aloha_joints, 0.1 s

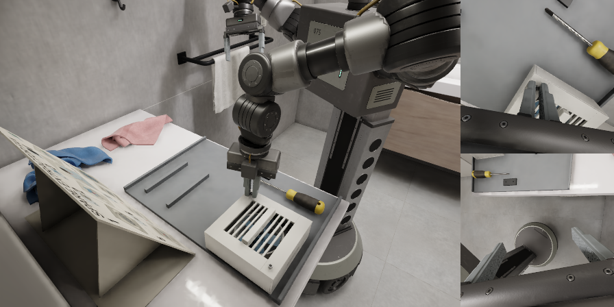R joints 130 46 -88 144 -60 25 -20, 353 -152 273, 14 41 -90, 71 -68 -20, 110. L joints 116 31 -129 104 -61 16 -152, 529 270 78, 0 0 -100, -74 67 0, 8. Torso joints 703. Base. Camera 757 675 527, -32 -74 -59, -92 39 0
[2.029, 0.535, -2.249, 1.813, -1.063, 0.283, -2.661, 0.07, 2.261, 0.807, -1.539, 2.508, -1.042, 0.444, -0.346, 1.00, 0.703, 0.000, 0.000, 0.000]

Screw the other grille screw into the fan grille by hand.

[2.028, 0.535, -2.249, 1.814, -1.062, 0.282, -2.658, 0.18, 2.262, 0.807, -1.539, 2.508, -1.042, 0.445, -0.346, 1.00, 0.703, 0.000, 0.000, 0.000]
